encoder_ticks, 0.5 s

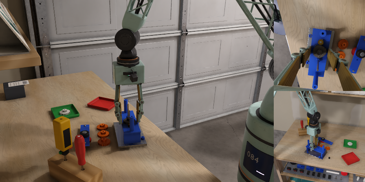R joints 38 33 126 0 22 -112, 505 -373 959, 0 0 -100, 96 -29 0, 66. Torso joints 167. Camera 932 542 1482, -42 -83 -37, -89 45 0
2482,2421,3476,2050,2297,777,66,167

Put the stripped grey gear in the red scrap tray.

2482,2421,3476,2050,2297,778,36,167
